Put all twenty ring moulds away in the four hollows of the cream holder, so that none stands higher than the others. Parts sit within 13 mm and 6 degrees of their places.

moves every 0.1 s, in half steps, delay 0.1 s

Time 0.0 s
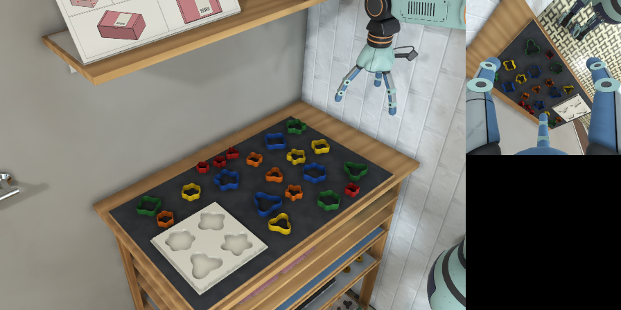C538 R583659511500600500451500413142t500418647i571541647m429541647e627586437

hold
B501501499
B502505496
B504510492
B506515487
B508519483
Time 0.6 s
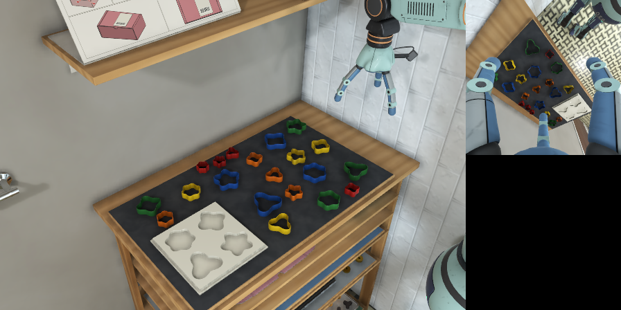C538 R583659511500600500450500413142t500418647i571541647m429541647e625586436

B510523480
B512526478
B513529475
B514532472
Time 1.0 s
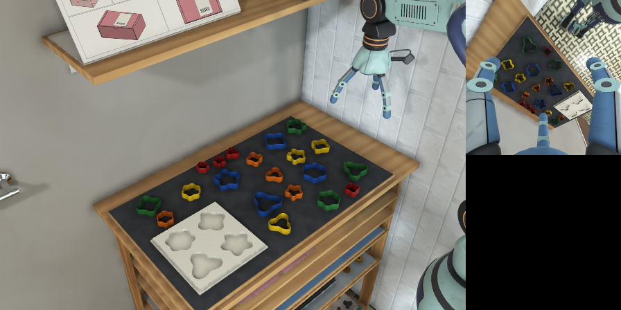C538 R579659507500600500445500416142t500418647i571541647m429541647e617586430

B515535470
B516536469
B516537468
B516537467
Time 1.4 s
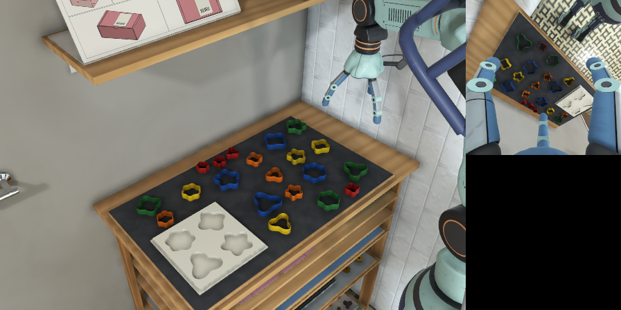C538 R573659502500600500438500422142t500418647i571541647m429541647e605586422

B516536468
B516536469
B515534471
B514531473
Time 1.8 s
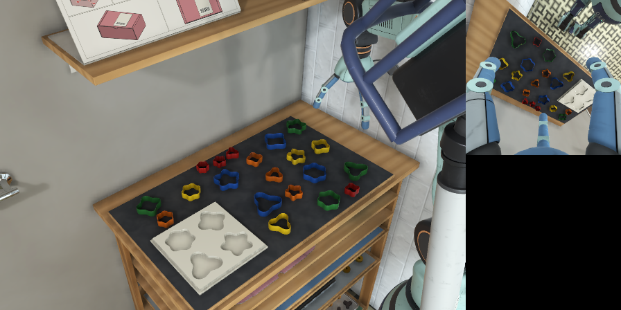C538 R566659498500600500431500428142t500418647i571541647m429541647e590586415

B513528475
B511526478
B509522482
B507517485
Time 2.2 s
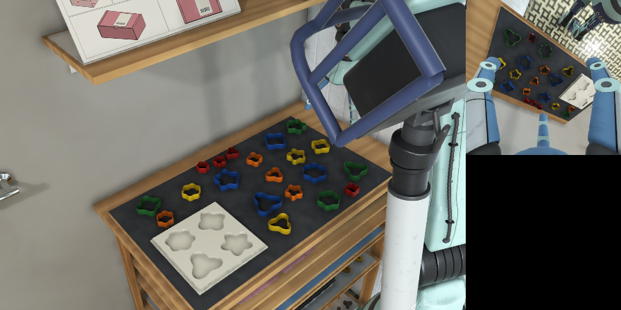C538 R560659495500600500425500433142t500418647i571541647m429541647e578586411

B506513488
B504508493
hold
hold
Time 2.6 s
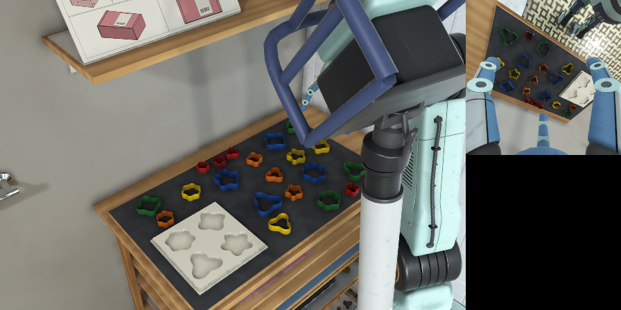C538 R557659493500600500423500436142t500418647i571541647m429541647e572586409

hold
hold
hold
hold
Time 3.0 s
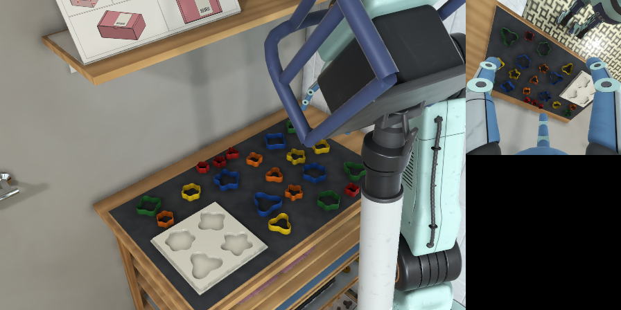C538 R558659493500600500423500436142t500418647i571541647m429541647e572586409

R500488500e500490500
R499470502e500470500
R497456503502500501500e503452500
R497454503e503446500
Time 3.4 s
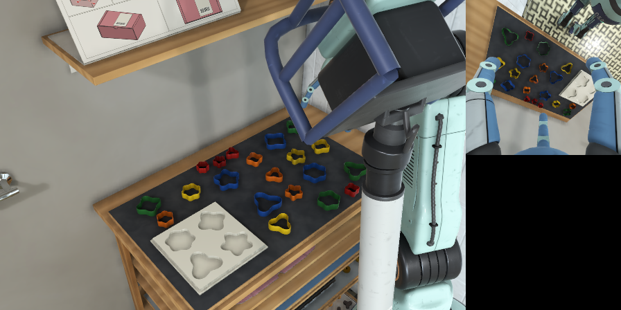C538 R558655493500600501423500436142t500418647i571541647m429541647e572584409

R499462502e502448501
R501480498498500499500e502464504
R503496497
hold
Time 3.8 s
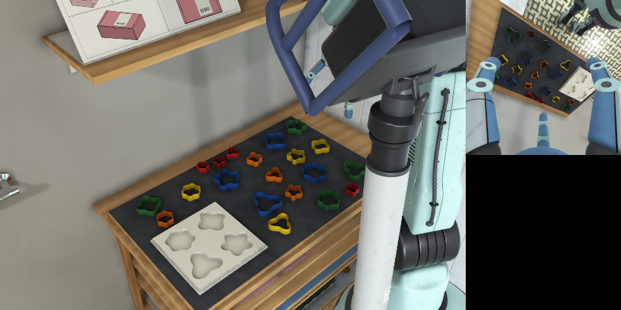C538 R557647494500600501423500436142t500418647i571541647m429541647e572573409

hold
hold
hold
R499504504
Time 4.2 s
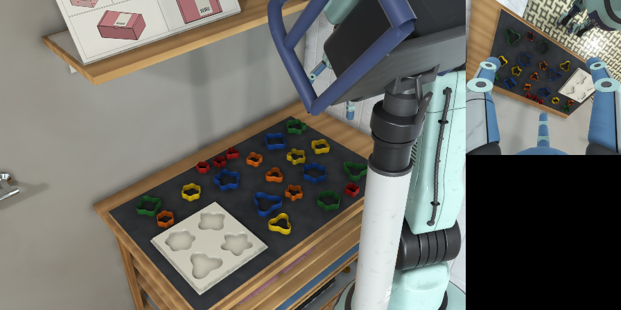C538 R558647493500600501423500436142t500418647i571541647m429541647e572574409

R502510501t500505500i495497500m505497500
R506526500500502500500t500512500i490494500m510494500
R507546501500504500500i490494500m510494500
R509566505500504500500t500510499i491495499m509495499
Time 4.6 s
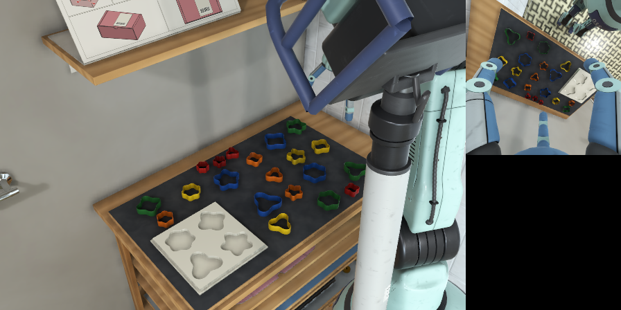C538 R558650493500600500423500437136t500424647i566538647m434538647e572574409

R512580505500506500500t500506500i491495500m509495500
R513586503500506500500t500505500i490495500m510495500
R514586505500506500500t500505500i490494500m510494500
R514584505500506500500t500507500i490494500m510494500
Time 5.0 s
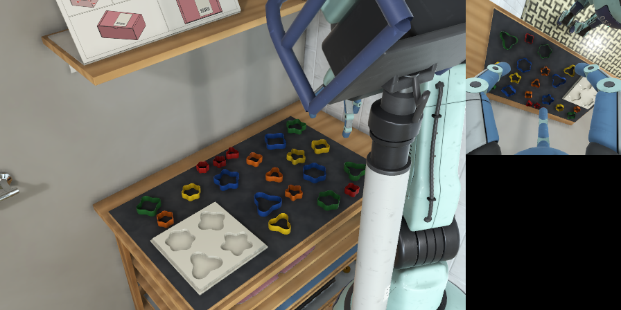C538 R560667494500600500420500440111t500434647i554531647m446531647e572574414

R514580505501506498500t500508500i490494500m510494500
R514574505501508498500t500508500i490494500m510494500
R514570505500508500500t500508500i490494500m510494500
R514568505500506500500t500508500i490494500m510494500
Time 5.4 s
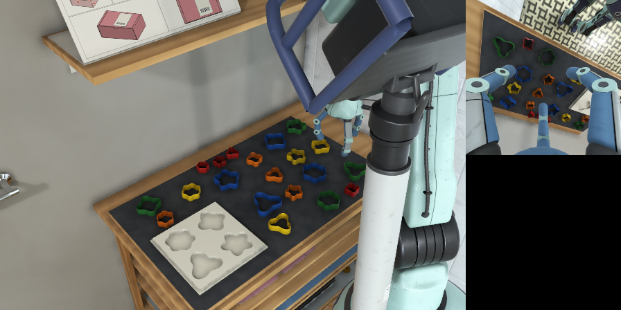C538 R564684496500600500417500444087t500443647i542524647m458524647e571577423

R514564505502506501500t500509500i489494500m511494500
R514558505502506501500t500511500i494497500m506497500
R514552505501506498500t500512500i495497500m505497500
R514550505501506498500t500512500i497498500m503498500
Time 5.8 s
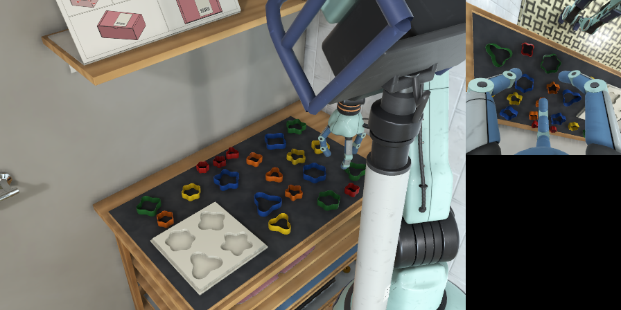C538 R567698497499600500415499448062t500454647i531518647m469518647e571580432

R513548506500506500500t500502500i496498499m504498499
R513542506500508500500t500510497i485491495m515491495
R514540505500508500500t500503499i496498499m504498499
R514536505500506500500t500512497i489494496m511494496
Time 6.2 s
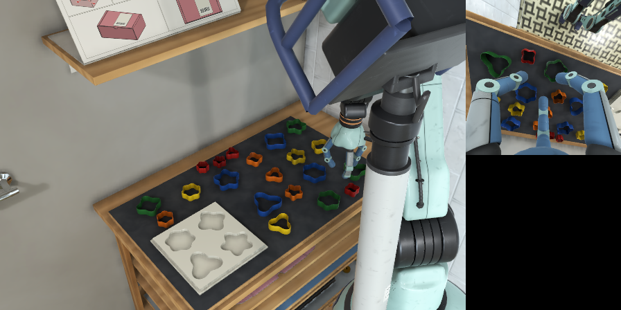C538 R570709498500600500412500452047t500464646i525515646m475515646e571583439

R514532505500506500500t500500501i507504502m493504502
R514528505501506498500i507504502m493504502
R514526505501506498500
R514522505500508500500t500499501
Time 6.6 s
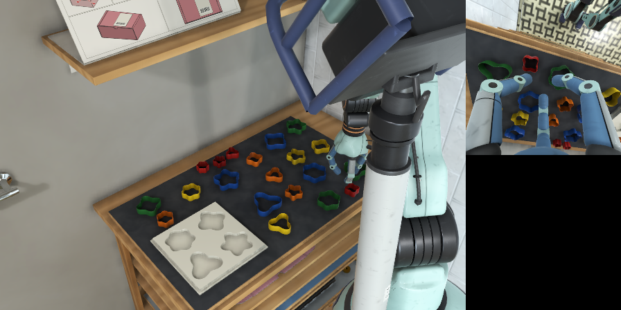C538 R573716499500600500410500456041t500469646i523514645m476514645e572586445

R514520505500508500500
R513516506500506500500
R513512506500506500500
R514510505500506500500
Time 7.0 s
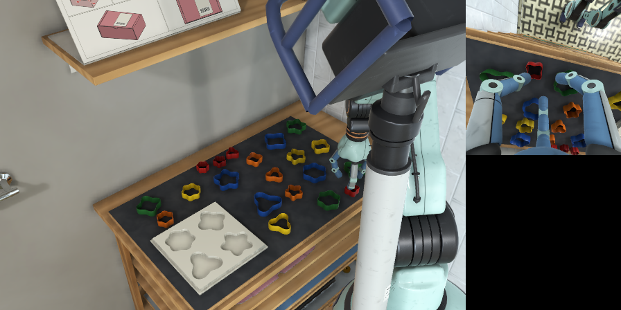C538 R576721500500600500408500461047t500468647i527516646m473516646e573589449

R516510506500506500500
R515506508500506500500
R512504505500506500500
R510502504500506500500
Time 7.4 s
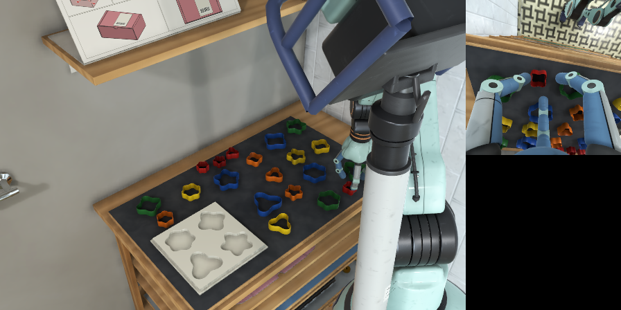C538 R579722502500600499406500465047t500468647i527516646m473516646e575590451

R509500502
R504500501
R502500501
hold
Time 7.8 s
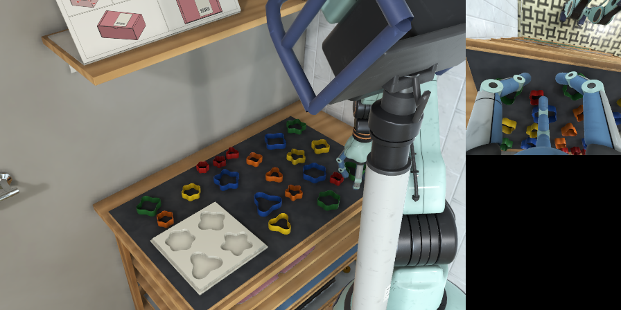C538 R581723502500600499405500468047t500468647i527516646m473516646e576590452

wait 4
R500500500500502500500t500499500
R499500502500506500500
R495500506500510500500
R491500513500516500500
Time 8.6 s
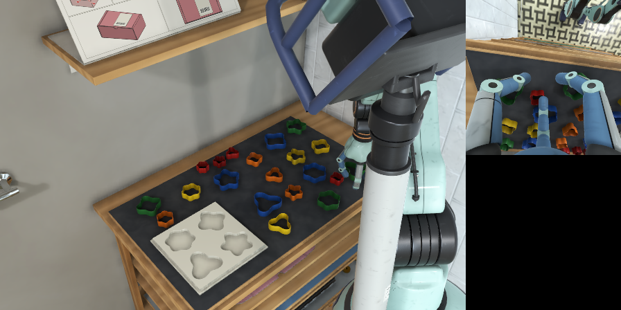C538 R581723502500600499405500470047t500468647i527516646m473516646e576591452

R489500519501526498500
R486500522501534498500
R482500524500536500500
R480500525502538501500
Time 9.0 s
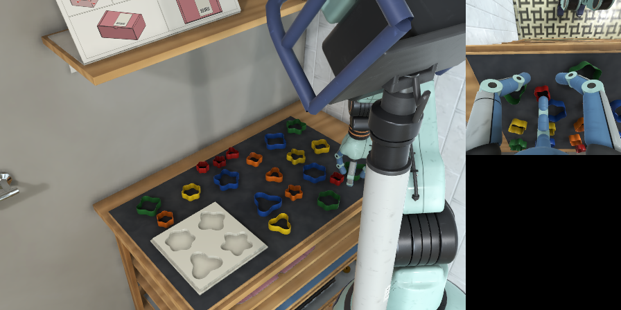C538 R579723506501600500401501488048t500467647i527516646m473516646e574592454

R482500527502540501500
R482500527500538500500
R482500527500538500500
R483500522500534500500
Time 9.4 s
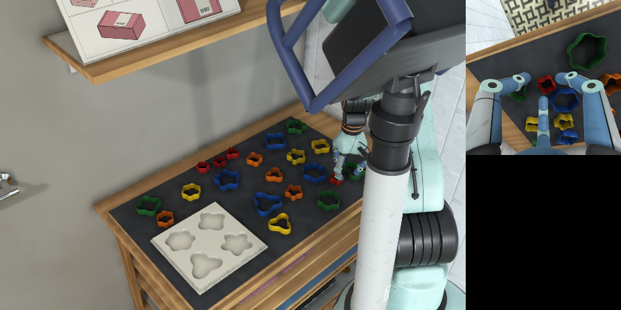C538 R575723512500600500401500517048t500467647i527516646m473516646e573594456

R487500518500528500500
R491500516502522501500
R495500509502514501500
R497500503500506500500
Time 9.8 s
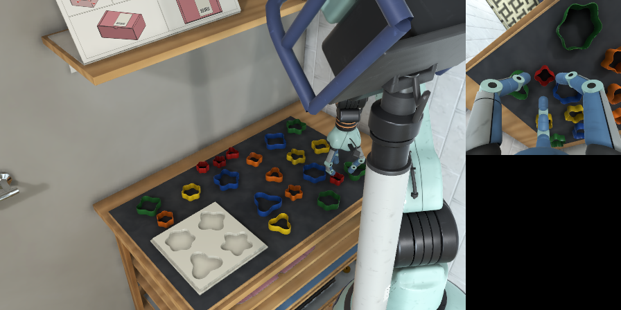C538 R572723516500600500407500538048t500467647i527516646m473516646e572596458

hold
hold
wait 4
R499502502
R499506502
